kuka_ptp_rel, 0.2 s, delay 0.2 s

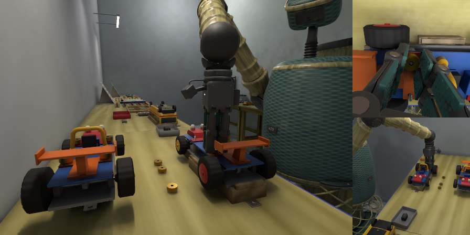R joints 139 -6 58 97 -37 -60 83, 574 266 102, 1 0 -100, -17 -98 0, 20. Torso joints 402. Camera 758 681 246, -21 -96 -18, -98 21 0

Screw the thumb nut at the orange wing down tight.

PTP_REL {A1 -0.04, A2 -0.05, A3 0.08, A4 -0.04, A5 -0.05, A6 -0.04, A7 -0.23}
GRIP(29.9)
